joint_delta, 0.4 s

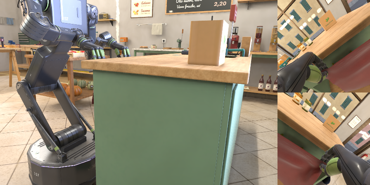R joints 57 32 -105 134 -7 -103 102, 366 -70 842, 33 1 -94, 94 -1 33, 0, tips 16 39 123, 21 54 125, 4 54 124, -12 49 122, -27 51 110. L joints -17 18 -19 141 -14 -68 27, 366 167 845, 33 0 -94, -94 1 -33, 0, tips 16 -39 124, 22 -53 126, 4 -53 125, -12 -47 122, -27 -49 110. Torso joints 410. Camera 1068 -929 948, -46 86 -23, 88 48 2

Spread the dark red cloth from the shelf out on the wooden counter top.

R586576634550748540429501t501507497i499496498m500498499r500500500l500500500 L738449445503571180483500t500491497i499506498m500502499l500500500 T501
